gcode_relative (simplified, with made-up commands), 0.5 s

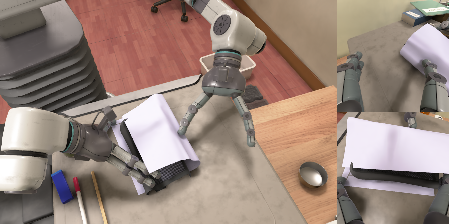R 554 112 44, 8 66 -75, 99 5 15, 126, tips 0 -102 126, 12 102 129, -12 103 129. L 646 272 86, 60 -60 -53, -74 -67 -9, 126, tips 0 75 145, 12 -74 147, -12 -74 147. Camera 875 51 571, -55 27 -79, 51 86 -7

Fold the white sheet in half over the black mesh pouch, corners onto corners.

T1 G91 G1 X0.9 Y-2.4 Z0.7 A-0.4 B0.1 C-1.6 S126.1
T1 M100 (thumb) 0.0 0.9 0.3
T2 G91 G1 X0.8 Y-3.2 Z0.0
